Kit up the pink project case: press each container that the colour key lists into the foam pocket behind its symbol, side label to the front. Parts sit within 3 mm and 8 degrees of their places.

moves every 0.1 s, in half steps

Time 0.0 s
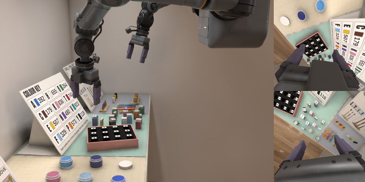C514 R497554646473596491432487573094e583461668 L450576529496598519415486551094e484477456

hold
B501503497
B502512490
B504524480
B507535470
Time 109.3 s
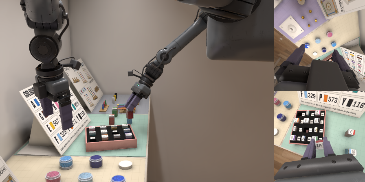C514 R487602582441578477464500593027e585497594 L443569448501598520432486572094e461471369

R484500485500536500500
R484500485500536500500
R487500485500538500500
R490500485500538500500
R487500485501536501500
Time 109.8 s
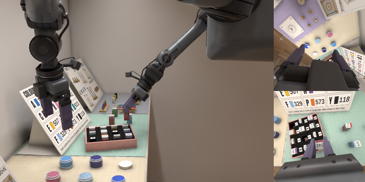C514 R484602578437578497496500600027e583499594 L443569448501598520432486572094e461471369

R487500485501536501500
R488500483500536500500
R490500485500538500500
R487500485500538500500e459512496
R488500483500536500500e453512494
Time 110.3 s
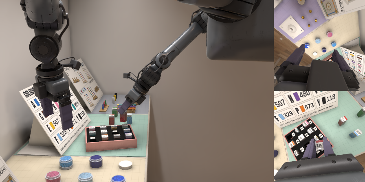C514 R480602573441577522535500594027e575502593 L443569448501598520432486572094e461471369

R490500485500536500500
R491502486500538500500
R490502485500538497500
R491500483500536497500
R491500483500536500500
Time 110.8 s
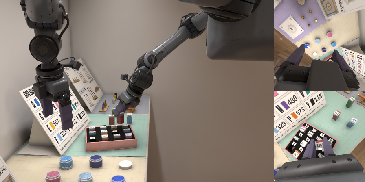C514 R478602568452578541565500576027e562509589 L443569448501598520432486572094e461471369

R493500485500538500500
R493500482500538500500
R493500482500538500500
R496502487501530499500
R496504485499518499500e446510467
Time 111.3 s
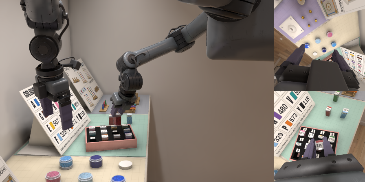C514 R476602564468577554586501550027e547524578 L443569448501598519432486572094e461471369

R496504487499514499500e422454480
R496500496501516499500e415432484
R497498500500518500500e426438476
R500508492499526499500e419446457
R496514485500532497500e413456438
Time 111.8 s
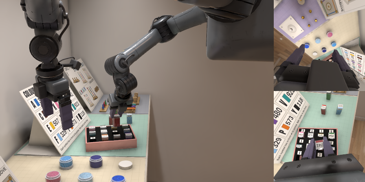C514 R475603561478578559594501535027e526510570 L443569448501598520432486572094e461471369

R493512485501532499500e428472436
R497510489500526500500e455484454
R501508496500514500500e478494476
hold
hold
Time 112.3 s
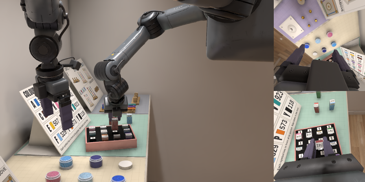C514 R474605559489577563599500517027e515506560 L443569448501598520432486572094e461471369

hold
R501508501504500496500e487500482
R503516503508502491500e477502466
R500518500e480504469
R500518500e490500485
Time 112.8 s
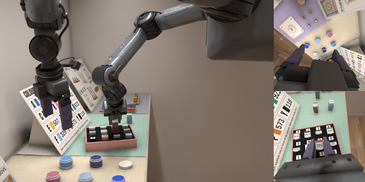C514 R474608559493575565599496516027e511506555 L443569448501598519432486572094e461471369

R501520501
R500524500
R501532499
R503538500
R501534499
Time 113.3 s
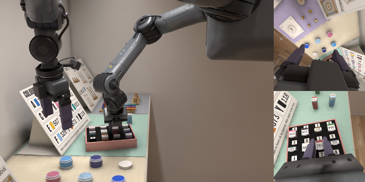C514 R474616560492575565599496516027e511510552 L443569448501598520432486572094e461471369

R501528499501500499500
R501518499
hold
hold
R501504499499500499510
R501502499499500499508
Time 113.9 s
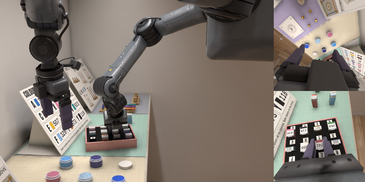C514 R474619560493575566599495516027e511512550 L443569448501598520432486572094e461471369

hold
hold
hold
hold
hold
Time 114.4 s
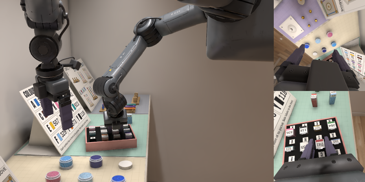C514 R474619559493575566599495516035e511512550 L443569448501598520432486572094e461471369

hold
hold
R501484504
R504470513499500501500
R509464542496502501500
R515466570494504500500
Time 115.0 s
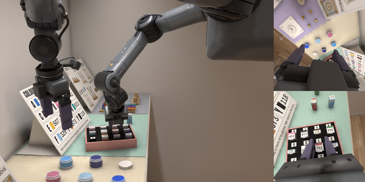C514 R475614564493576565599496516035e513508557 L443569448501598520432486572094e461471369

R520478589493504502500
R523494594493504502503e549466567
R526500597494504500500e558484561
R524500596494504500500e569498561
R526502597493504502500e574502558
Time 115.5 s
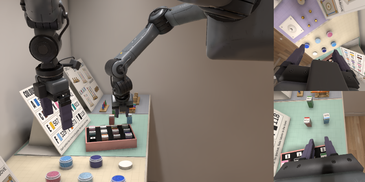C514 R482611590495580560599497512035e528502575 L443569448501598520432486572094e461471369

R523502597493504502500
R523508597493504502500
R521514593494502503500
R520516575494502503500
R512514551496502501500
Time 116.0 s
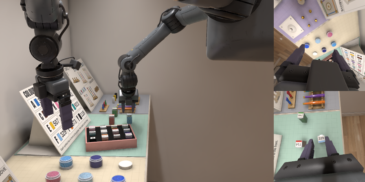C514 R488614615496583555600499509038e542501584 L443569448501598520432486572094e461471369

R505508524
hold
hold
hold
R500514500
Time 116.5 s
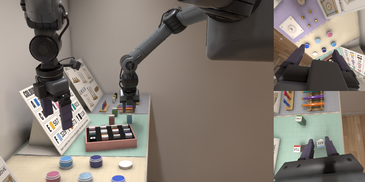C514 R488615618496584554600500508038e543502584 L443569448501598520432486572094e461471369

R500528500499502501500
R499528499
R499518499500500500484
R500510500
hold
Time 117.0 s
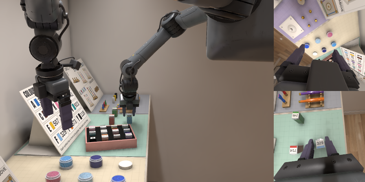C514 R488621618496584554600500508038e541506582 L443569448501598520432486572094e461471369

R500502500
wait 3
R500500500500500500491
hold
hold
R500480497500494500500
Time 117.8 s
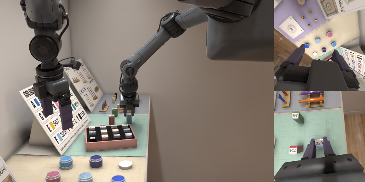C514 R488620618496584554600500508027e541506582 L443569448501598520432486572094e461471369

R497458494500486500500e531474522
R491436489500476500500e544462529
R483426478500468500500
R478434471500462500500
R480454469500462500500
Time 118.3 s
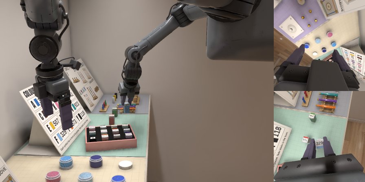C514 R485604613482584552595500532027e552495589 L443569448501598520432486572094e461471369

R481478468500462500500e536490512
R480494466500462500500e534502511
R480500466500462500500e524500507
R480500466499462501500
R480500466499462501500e523502505
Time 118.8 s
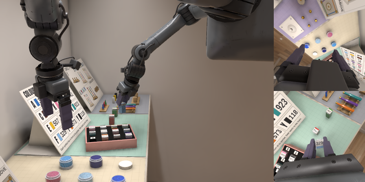C514 R479601604465584542577500564027e560493592 L443569448501598520432486572094e461471369

R483500466500462500500e521506504
R482500463500462500500e517506503
R481500465500462500500e510502501
R481500465500462500500e504496501
R483500466499462501500e504494501
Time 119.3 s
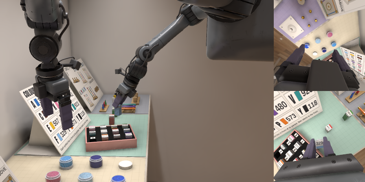C514 R473601593452584525545500589027e563494593 L443569448501598520432486572094e461471369

R483500466499462501500e510506501
R484500465500464500500e508514500
R484500465500464500500e503506500
R482500463500462500500
R484500465500462500500
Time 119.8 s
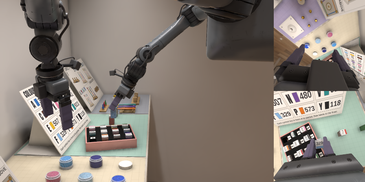C514 R469602583446584506510500599027e564495593 L443569448501598520432486572094e461471369

R484500465500462500500
R485500463500462500500
R485500463500462500500
R485500463499462499500
R487500465499464499500
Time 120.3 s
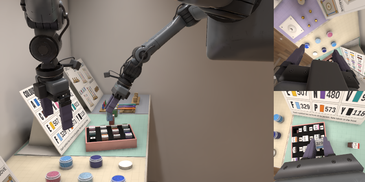C514 R465602573448584486473500596027e559495592 L443569448501598520432486572094e461471369

R487498465500464500500
R487500465500462500500
R487500465500462500500
R485500466500462500500e472506489
R487500465500462500500e470506488
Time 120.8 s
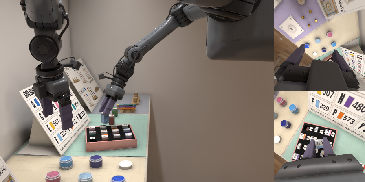C514 R461602563457584468440500580027e552495589 L443569448501598520432486572094e461471369

R490500465500464500500e463500486
R488498466500464500500
R488500466500462500500
R488500466500462500500
R490500468500462500500e459504477
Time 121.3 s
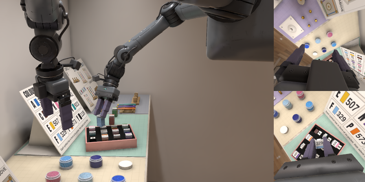C514 R458601554471584454416500554027e540495584 L443569448501598520432486572094e461471369

R490500468500462500500e457510475
R490500468500464500500e453500471
R490500468500464500500e449496467
R488500469500462500500
R490500468501462499500
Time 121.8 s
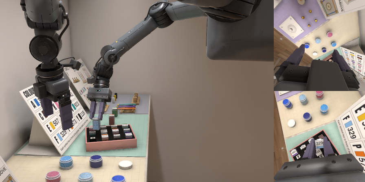C514 R455602545489584447402500520027e527495575 L443569448501598520432486572094e461471369

R490502468501462499500
R491510469500462500500
R492518470500464500500
R494520477500470500500
R494516486500478500500
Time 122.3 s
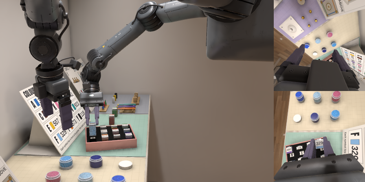C514 R453605537507584446401500487027e514497561 L443569448501598519432486572094e461471369

R497508494500488500500
hold
hold
hold
hold
R500516500
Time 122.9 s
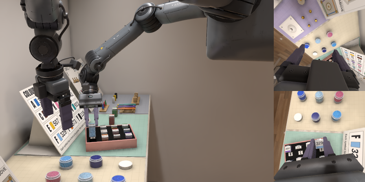C514 R452606537509584446401500484027e512499558 L443569448501598520432486572094e461471369

R503530500
R504534499
R501530501
R499532501
R500538500
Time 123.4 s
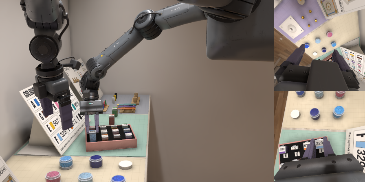C514 R453614537509584446401500484027e511507554 L443569448501598520432486572094e461471369

R501534499
R501524499
R500512500
R500506500
hold
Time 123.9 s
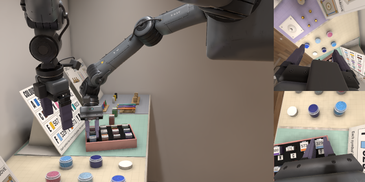C514 R453619537509584446401500484027e511512551 L443569448501598520432486572094e461471369

hold
R500504500500500500510
R500502500500500500508
hold
hold
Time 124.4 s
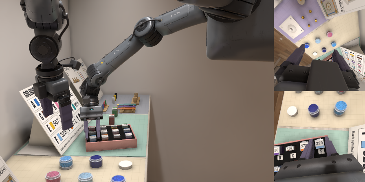C514 R453619537509584446401500484037e511512551 L443569448501598520432486572094e461471369

hold
hold
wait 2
R500482500
R501464501
R507450510
